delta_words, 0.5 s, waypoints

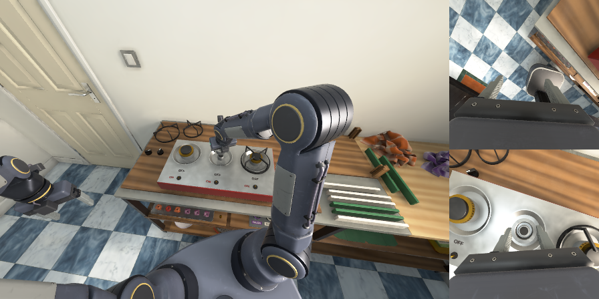R -18 552 487, -11 91 39, 96 -1 28, 51. L -518 521 184, 1 100 0, 88 0 48, 88. Base. Head -18 49. Camera 1545, 0 75 66, 100 0 0

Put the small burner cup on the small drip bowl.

R left 2 down 7 near 2 tipaway 0 close 10 L right 0 tipaway 0 B500500500 E501500
